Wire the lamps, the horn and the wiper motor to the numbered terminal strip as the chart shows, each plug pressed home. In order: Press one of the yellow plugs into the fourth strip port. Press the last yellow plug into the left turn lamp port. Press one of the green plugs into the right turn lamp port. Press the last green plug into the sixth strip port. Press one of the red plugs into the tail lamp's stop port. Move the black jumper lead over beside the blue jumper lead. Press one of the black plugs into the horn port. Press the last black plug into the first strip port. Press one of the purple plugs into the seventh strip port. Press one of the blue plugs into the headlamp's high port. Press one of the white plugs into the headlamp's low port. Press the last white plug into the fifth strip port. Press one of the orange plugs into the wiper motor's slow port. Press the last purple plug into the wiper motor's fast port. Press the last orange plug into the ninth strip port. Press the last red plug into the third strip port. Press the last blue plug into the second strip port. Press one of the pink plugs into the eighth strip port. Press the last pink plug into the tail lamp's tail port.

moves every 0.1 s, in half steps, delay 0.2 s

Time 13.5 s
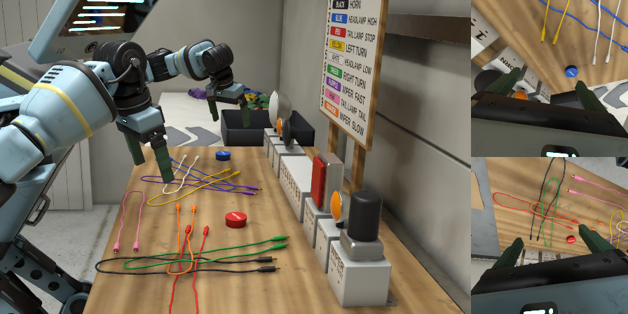C517 R464579472521596516441500580110e406567418 L500590627520594528419500559110e440552671

hold
hold
hold
hold
hold
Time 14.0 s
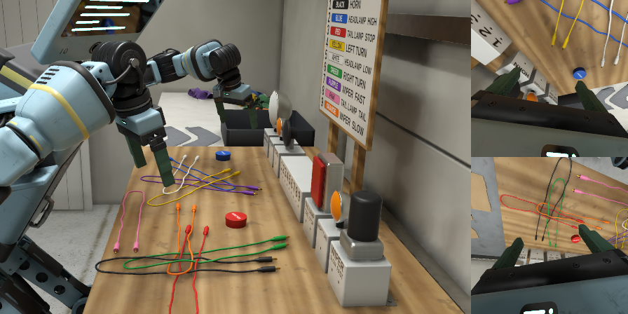C517 R465579469522596515442500582110e406567416 L504589623521594527421500561110e445552668

hold
E502500
E519500
E548500
E580500
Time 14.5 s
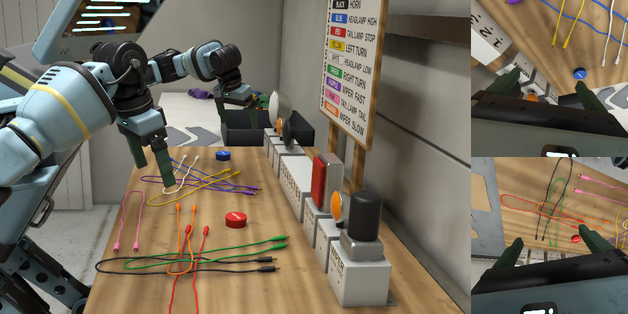C517 R465579469521596515442500582110e406567415 L504589623521594527421500561110e445552668

E598500
E596500
E573500
hold
hold
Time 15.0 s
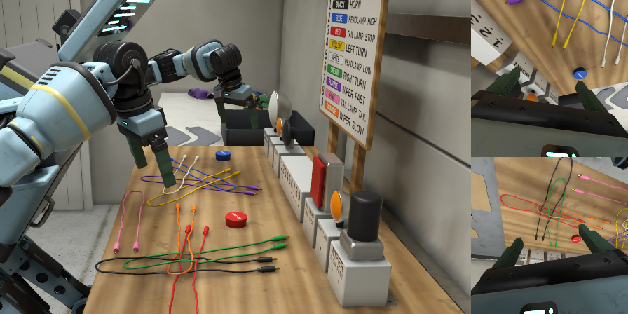C517 R465579469521596515442500582110e406567415 L504589623521594527421500561110e445552668

hold
hold
hold
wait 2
L500514500500500500460e498492500
L500530500500500500460e496494504
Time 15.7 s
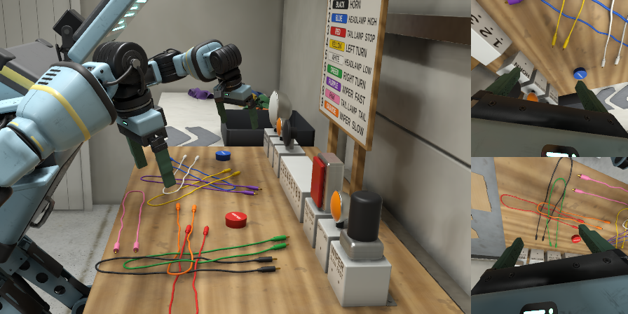C517 R465579469521596515442500582110e406567415 L504589623521594527421500561110e445552668

L498552502500498500460e499510506
L498572502500496500460e501528510
L498584502500498500460e503538510
L498580502500498500463e506534505
L498560502e504528504
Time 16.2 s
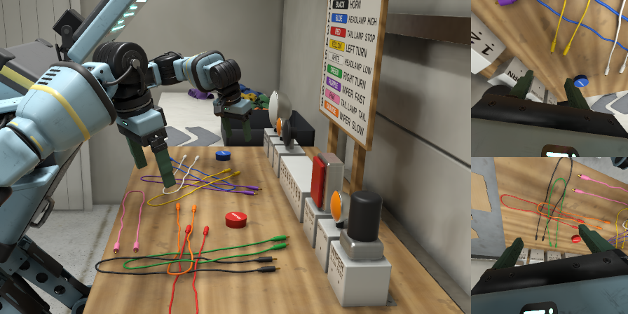C517 R465579469521596515442500582110e406567415 L504602623521594528420500560056e445554669

L500538500e502516502
L500520500e502510500
hold
hold
hold
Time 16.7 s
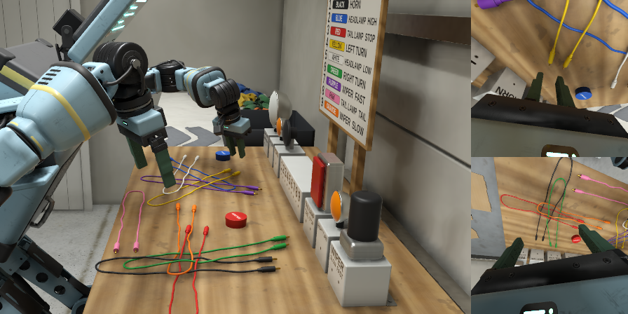C517 R465579469521596515442500582110e406567415 L504614623520594528419500559026e446560670

L498512498
L497526494498498502500
L497542492
L497550492498500502500
L497548494
L498540496
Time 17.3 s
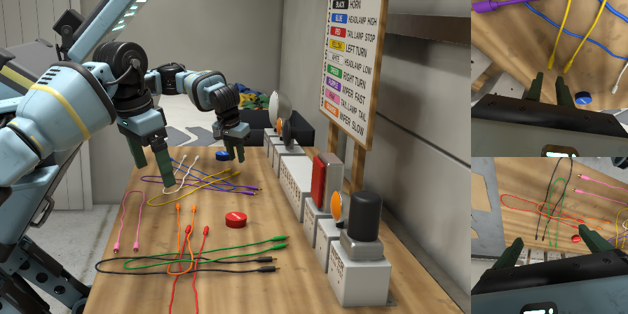C517 R465579469521596515442500582110e406567415 L503619622519594527419500558026e446563670

L498528498
L500520500
L500510500
L500504500
hold
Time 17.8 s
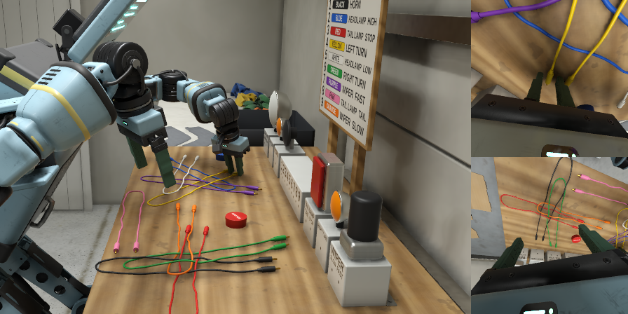C517 R465579469521596515442500582110e406567415 L503629622519595526419500559026e447568669

hold
L500500500500500500474
hold
hold
hold
hold
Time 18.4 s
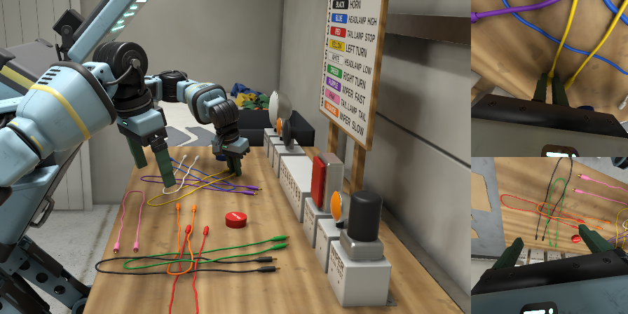C517 R465579469521596515442500582110e406567415 L503629622519595526419500559011e447568669

hold
hold
L500492500e500486498
L500482498e500482498
L505464490500506500500
L512448481500512500500
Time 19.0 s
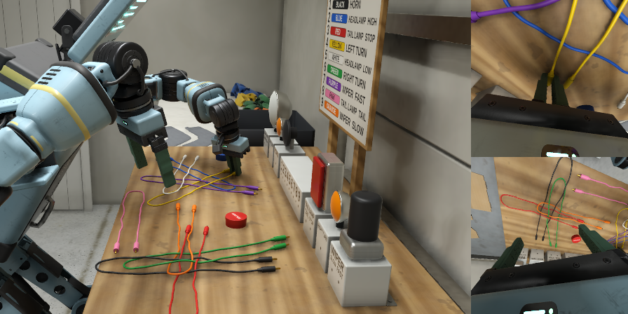C517 R465579469521596515442500582110e406567415 L503628622519594527419500559010e447567669

L521430468500520500500
L530422452500530500500
L540430433500542500500
L551440418500550498500e525468440
L558460407500556498500
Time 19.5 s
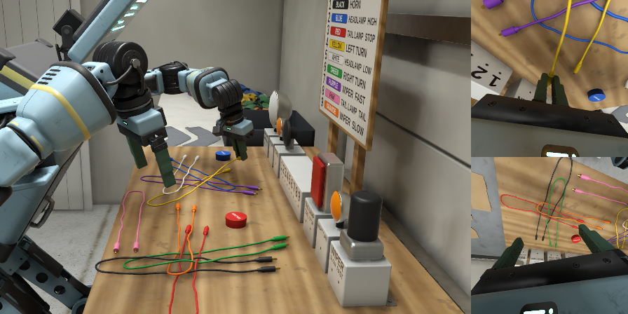C517 R465579469521596515442500582110e406567415 L508612613524595522432500573010e449561665

L561474403500560498500
L554490410500556498500
L547496422500550496500
L535498443500536498500
L523498466500522498500
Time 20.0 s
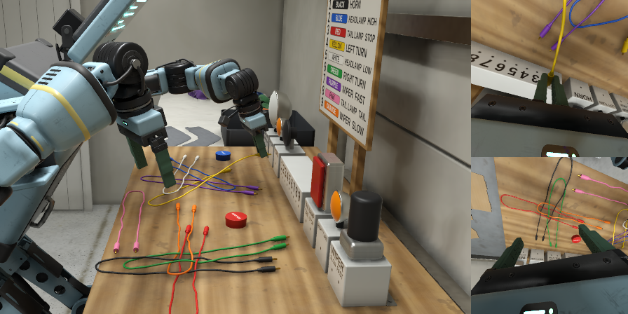C517 R465579469521597515442500582110e406567415 L523604588532595508477500597010e457557646

L511498485498512498500
L504500496
L500502500500500500500
hold
L500500500
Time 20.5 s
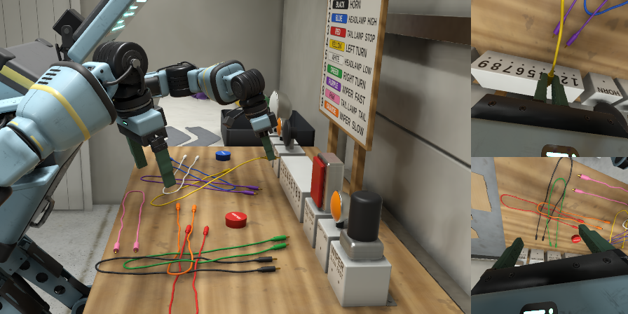C517 R465579469521596515442500582110e406567415 L527603582534594502492500600010e459559639

hold
L500504500
L503516494e501498494
L505532486e503506488
L508546481
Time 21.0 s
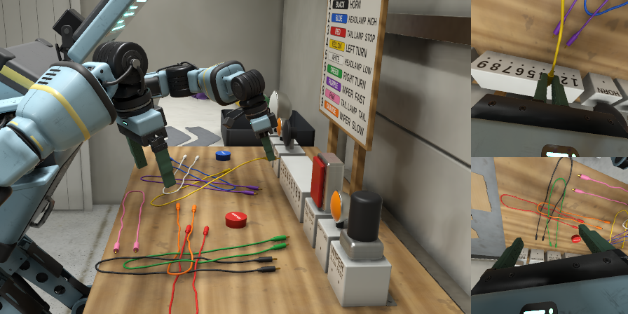C517 R465579469521596515442500582110e406567415 L527604582534594503491500600010e459559639

L510558479500500502500
L511556485
L507548489
L504534496
L504522498
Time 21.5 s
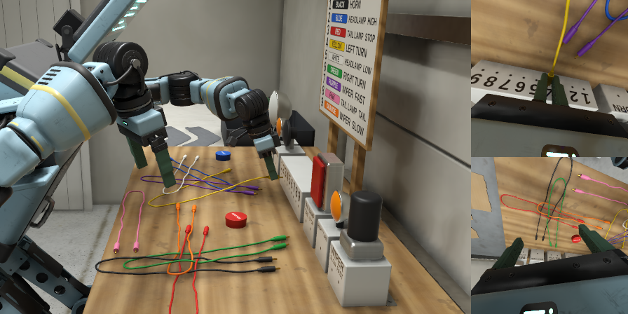C517 R465579469521596515442500582110e406567415 L529617577533595503491500600010e460564634

L502510500
hold
hold
L501498508
L505498514
L509500511
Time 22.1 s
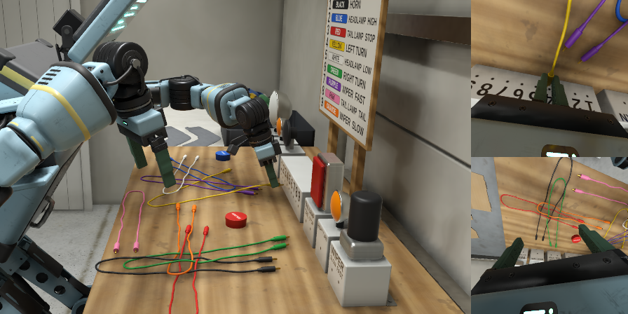C517 R465579469521596515442500582110e406567415 L530621577533594503492500600010e461567633

L510504505
L510504501
L512502501
L512500501
L510500501
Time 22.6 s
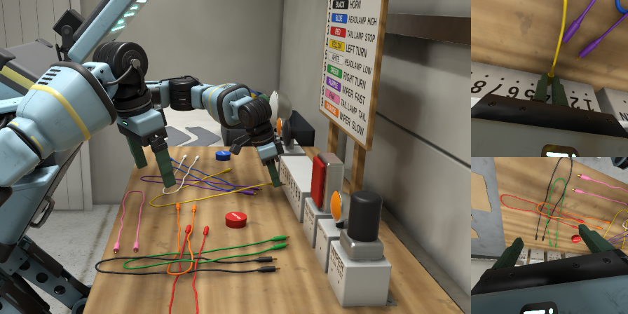C517 R465579469521596515442500582110e406567415 L532622579533594503491500600010e461568633

L508500501
hold
L506500501
hold
hold
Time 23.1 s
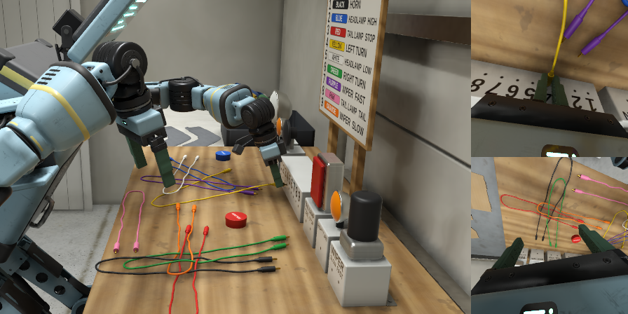C517 R465579469522596515442500582110e406567415 L533622579532595503491500600010e461568632

hold
L512500501
L520500502
L526500502
L530500505
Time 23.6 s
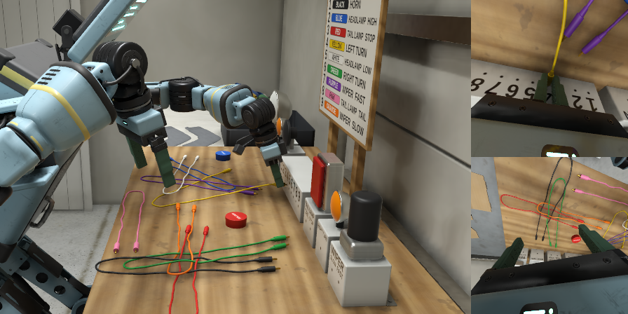C517 R465579469522596515442500582110e406567415 L534622579532595503492500600010e461569631

L524500504
L524500504
L524500504501500492500
hold
hold
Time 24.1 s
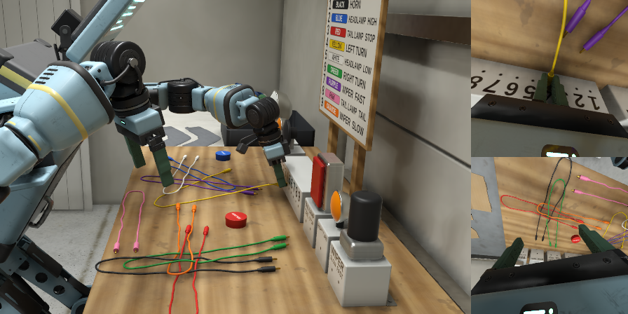C517 R465579469522596515442500582110e406567415 L536622579530595503491499600010e461569628

hold
L510500501
L498500500
L494500499
Le499494508
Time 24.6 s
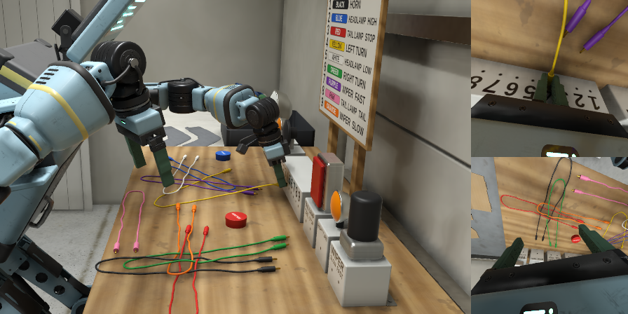C517 R465579469522596515442500582110e406567415 L536622579531595504491499600010e461569629

hold
L496498500
L496498500500500502510
L496498500500500502509
hold
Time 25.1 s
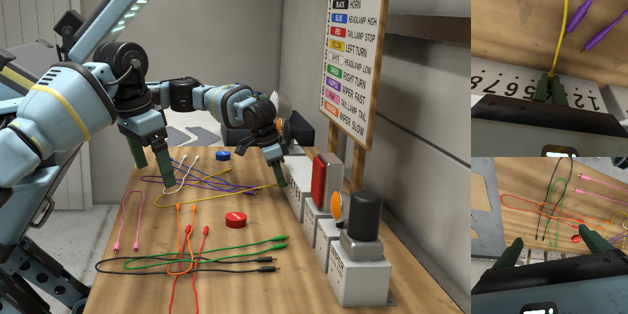C517 R466579469521596515442500582110e406568415 L536622579534594503491500600010e461568631

L498500500
L498500500
L498492500
L498482500
L493468505500498500500
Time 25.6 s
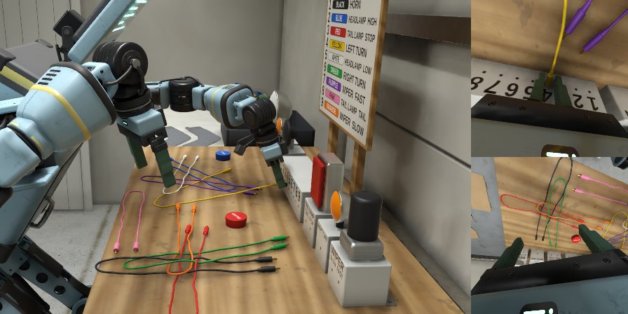C517 R465579469521596515442500582110e406568415 L535622579533594503491500600019e461568631

L487454513500494500507
L476438526500488500500
Re500498500 L467428537500482500500e486452543
L455428554500474500500
L444438565500470502500
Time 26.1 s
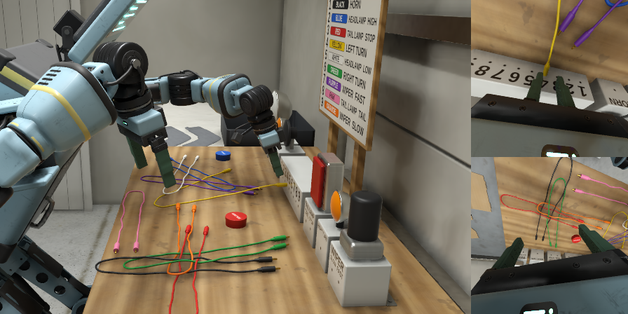C517 R465579469521596515442500582110e406568415 L532612582533594505487500599026e460563635

L437456577500466502500
L433472582500462502500
L430496586500460502500e463486579
L428518588500460502500
L432538584502460502500
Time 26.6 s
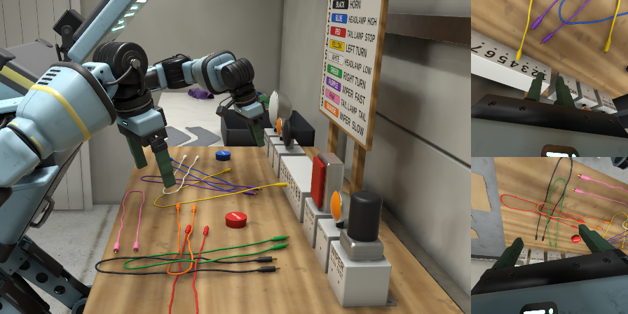C517 R465579469521596515442500582110e406567415 L517597600531594514459500591026e453554654

L437552579502464502500
L444558567500468502500
L453556554500474502500
L467542537502482502500e479512528
L480526524502488500500
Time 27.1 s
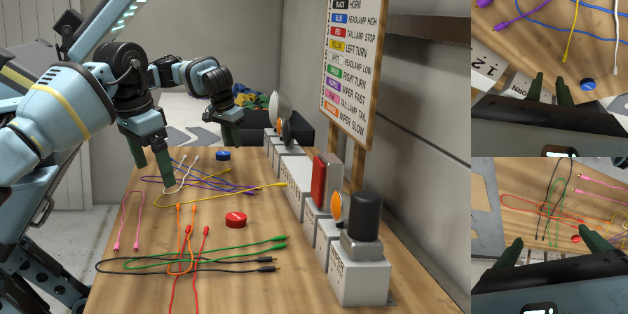C517 R465579469521596515442500582110e406567415 L499607621524594523431500572026e443557673

L491512511500494500500
hold
hold
hold
L500514500
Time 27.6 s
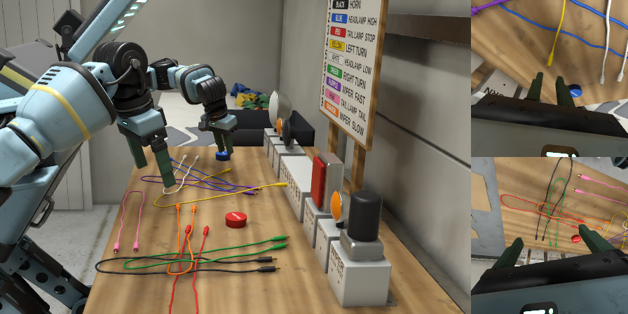C517 R465579469521596515442500582110e406567415 L494613627522594526424500565026e439560678

L502530500
L502546502498500500500
L502552500
L502552500498500502500
L502544500
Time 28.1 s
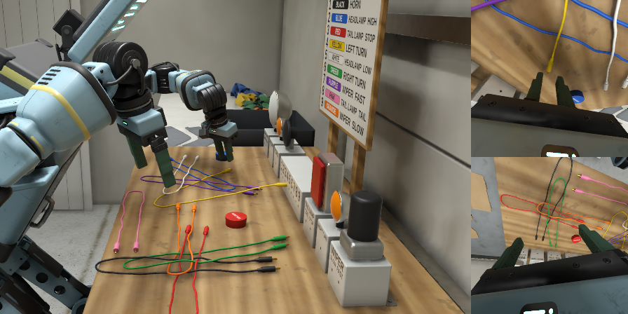C517 R465579469521596515442500582110e406567415 L495620628521594525424500565026e440563678

L500532500
L498522500
L500510500
hold
hold
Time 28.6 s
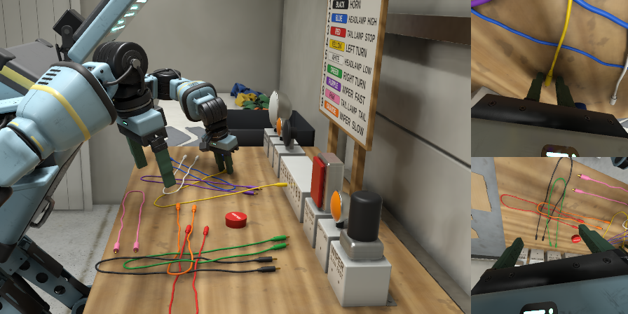C517 R465579469521596515442500582110e406567415 L495629628521595525424500565026e440568678

L500504500500500500474
hold
hold
hold
hold
hold
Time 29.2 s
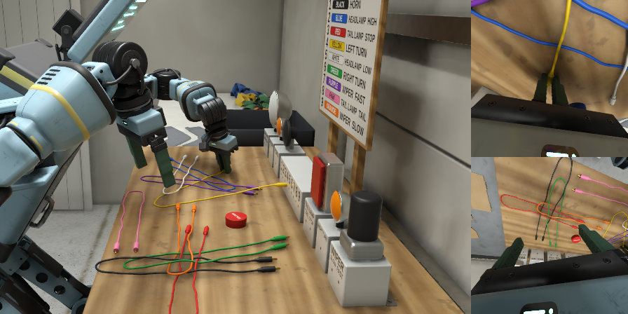C517 R465579469521596515442500582110e406567415 L495629628521595525424500565011e440568678

hold
hold
hold
L502494500e498490502
L504482500500502498500
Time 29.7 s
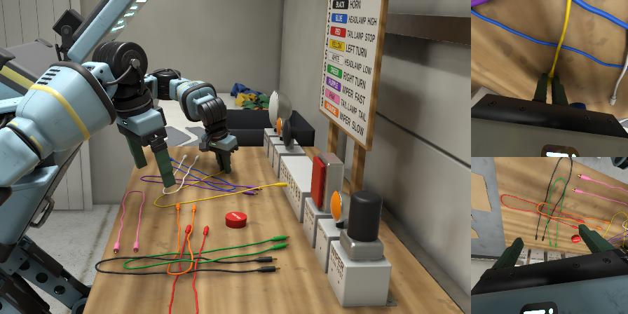C517 R465579469521596515442500582110e406567415 L495629628521595525424500565010e440568678

L511460507500508498500
L519442518498516500500
L531426533498528502500
L546422546500540500500
L563432560500554500500e476474518
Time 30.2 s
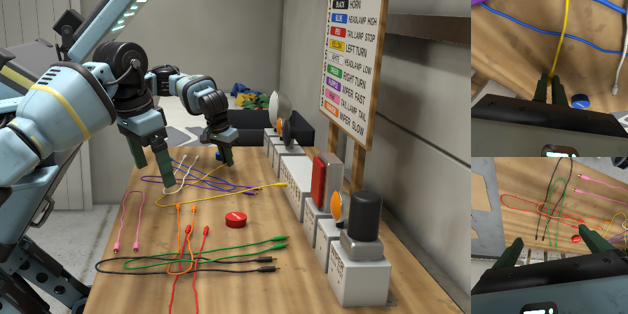C517 R465579469521596515442500582110e406567415 L497622629523595523428500570010e439565679

L572452569500562502500
L574484569500562500500
L567516560500554500500
L548542542502540500500
L534552525502526498500
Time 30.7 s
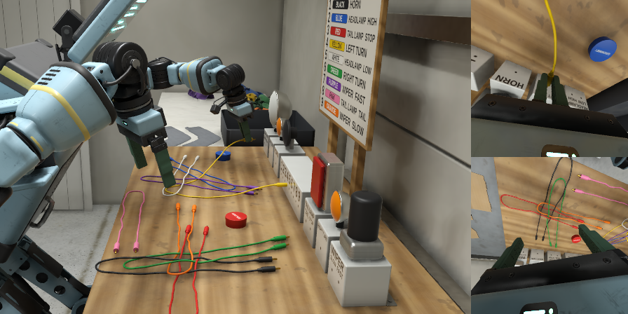C517 R465579469521596515442500582110e406567415 L514607645529595509469500595010e434561684

L519550512
L510542503
L504528500500500500500
L502516500
L502506500
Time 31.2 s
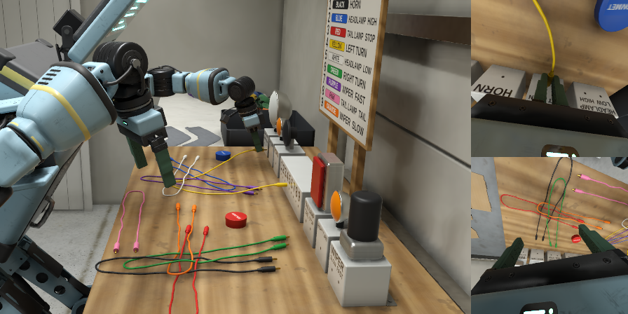C517 R465579469521596515442500582110e406567415 L522619652530595503489500599010e435567683

hold
hold
hold
hold
hold
L506502505
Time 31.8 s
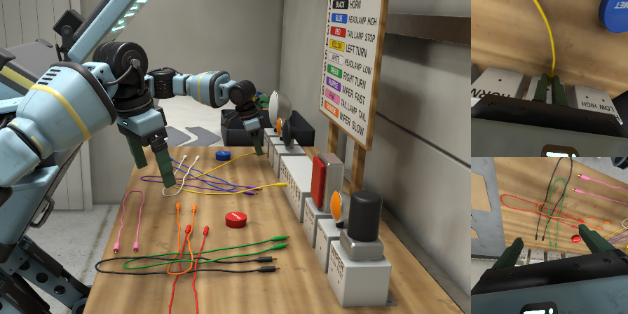C517 R465579469521596515442500582110e406567415 L522621652530595503489500599010e436568683

L509504509
L511506507e505494494
L512504503e507492493
L512502501e505500494
L512504501
L512500501
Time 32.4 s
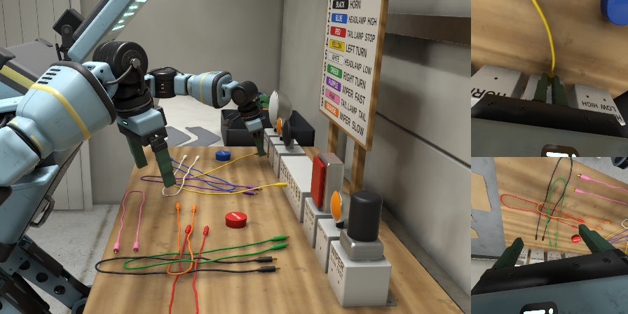C517 R465579469521596515442500582110e406567415 L525622653530595503490500599010e437568682

L518500502
L522502502
L524502502
L528504502
L528504502
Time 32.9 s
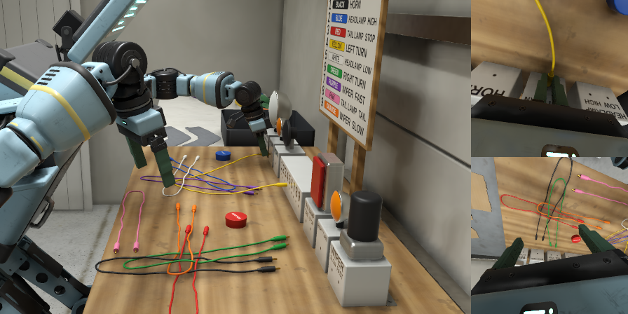C517 R465579469522596515442500582110e406568415 L527622653529596503489500599010e439568679

L528504504
hold
hold
hold
L508504501
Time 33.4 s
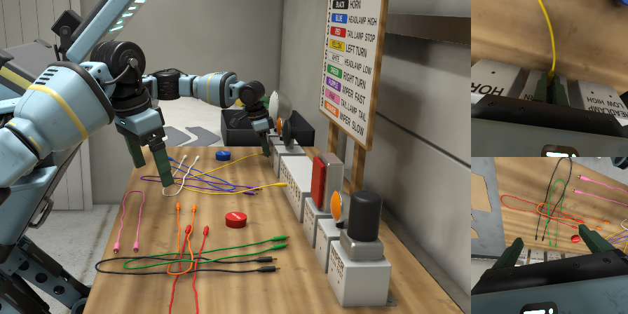C517 R465579469522596515442500582110e406568415 L529622653527596503490500599011e441569677

L496504500
L494504499
hold
hold
hold
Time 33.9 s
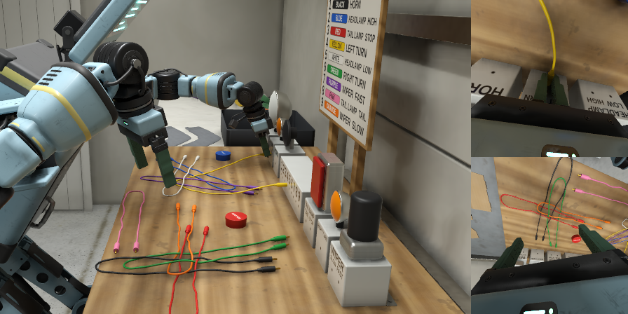C517 R466579469521596515442500582110e406568415 L529622653530595503489500599010e440569679

L496502498500502502510
L496502500500502502509
L498500500
hold
R502502500500500500460
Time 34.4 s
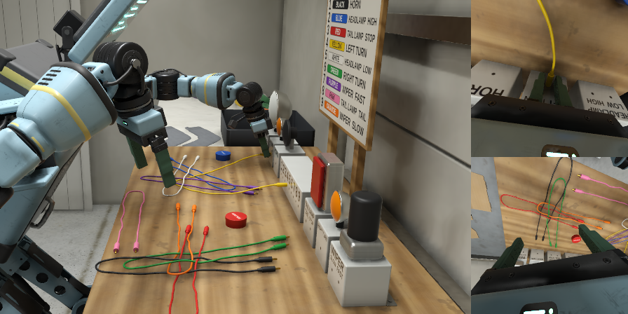C517 R465579469521596515442500582110e406568415 L528623653530595503490500600019e439569679

R511506507500500500460 L498492500
R525514514500502500460 L496480500
R546526524500502498460 L490464501
R567536534502504498460 L482448500500502500507e487472511
R585544544502504496461 L466428503500506500500e474464520
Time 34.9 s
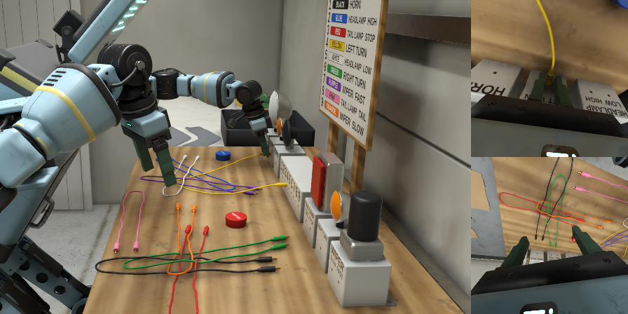C517 R468580470522596515443500582079e409568416 L528621653530595503490500600019e439568679

R594550548502504496500 L449416506500510502500e463464529
R600548551502504496500 L435412508500512502500e455468534
R604540553502506496500 L425408509500516502500e447470537
R606534555503506494500 L413412512500518502500e440474539
R606534555503506494500 L407418512500518502500e436482539
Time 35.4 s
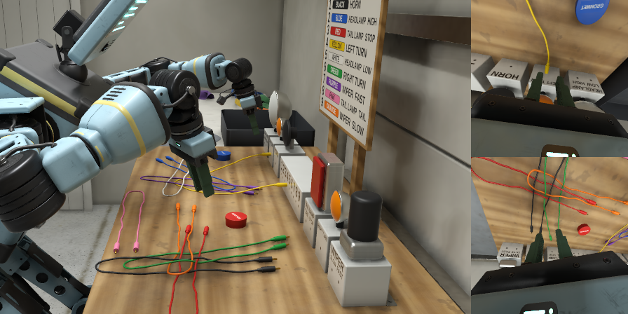C517 R490592482524596516445500584025e426569422 L517601654530595501497500600026e431560686

R602542553 L398434513500520504500e432490538
R594550548502504496500 L392448515500522504500e426496538
R581556541502504496500 L386468514500524504500e418508539
R563556532500504496500 L378482515500524504500
R544544522 L374492515500524504500
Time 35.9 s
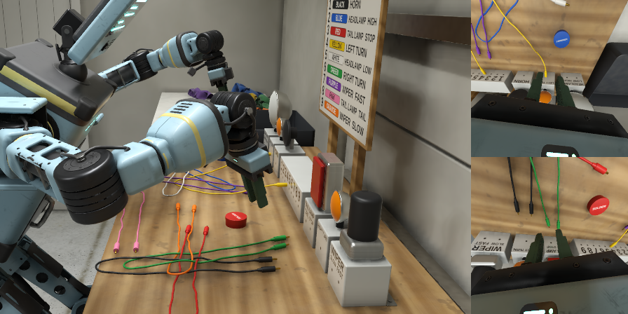C517 R517604496527595517449499586025e447572437 L491581658528596496515500599026e413556697

R527532514500502496500 L376498515500526504500
R514514505 L388500514500524504500
R504504500 L403500512502520504500
L429500508502514502500
R500500500 L455502504500508502500
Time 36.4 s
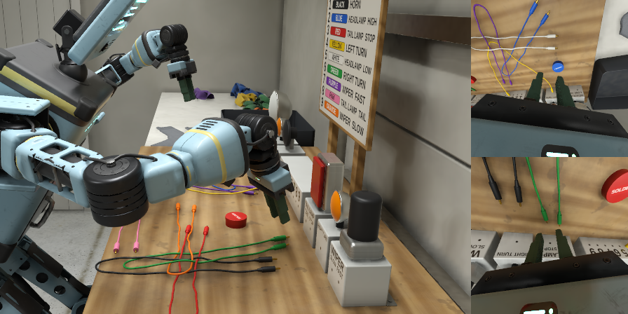C517 R528614502530594517451500587025e453576444 L460579662525596490536500593026e389563705

L480502502
L494500501500502502500
L500500500
hold
R500502500
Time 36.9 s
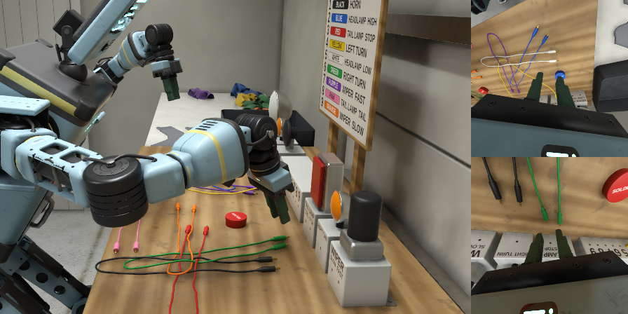C517 R528614502530594517451500587025e453576444 L449579663523597489543500590026e381566706

R500514498e498498498
R498528496500500502500
R497544494500498502500
R497558492500498502500
R499554494
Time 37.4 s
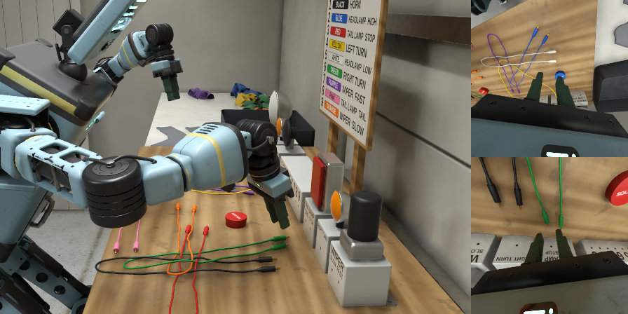C517 R528618501529594517451500587025e453576443 L449579663523597489543500590026e381566706

R500544498
R500534500498500500500
R500524500
hold
hold
